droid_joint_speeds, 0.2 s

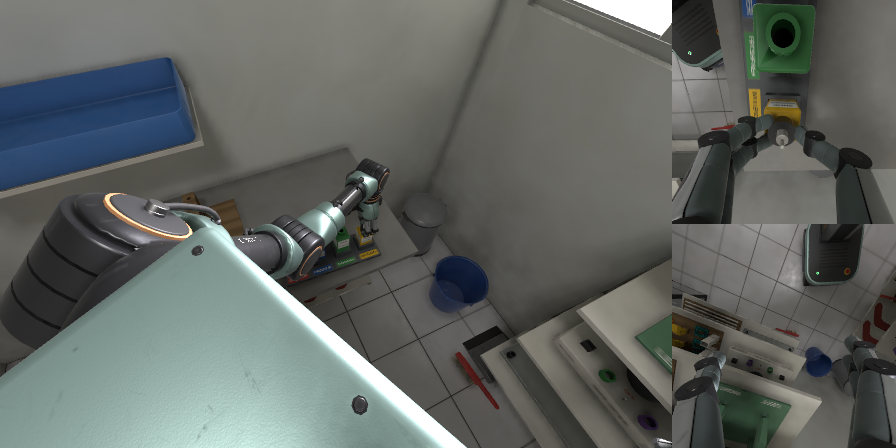R joints -6 77 124 76 -92 -57, 375 -404 367, 0 0 -100, 0 100 0, 126, tips 0 -75 146, 12 74 147, -12 74 147. L joints 31 8 52 7 -83 -126, 569 309 111, 0 0 -100, 51 86 0, 20, tips 0 18 145, 12 -19 146, -12 -18 146. Torso joints 925. Base. Head 40 55. Camera 109 44 875, 44 37 -82, 64 -77 0

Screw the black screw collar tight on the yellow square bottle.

[0.00, 0.00, 0.00, 0.00, 0.00, 0.00, 0.00, 0.000, 0.000, 0.000, 0.000, 0.000, 0.000, 0.000, 0.000, 0.000, 0.00, 0.00, 0.00, 0.00, 0.00, 0.00, 0.96, 0.000, 0.024, 0.014, 0.000, -0.015, 0.010, 0.000, -0.025, 0.014, 0.000, 0.000, 0.000, 0.00, 0.00, 0.00]
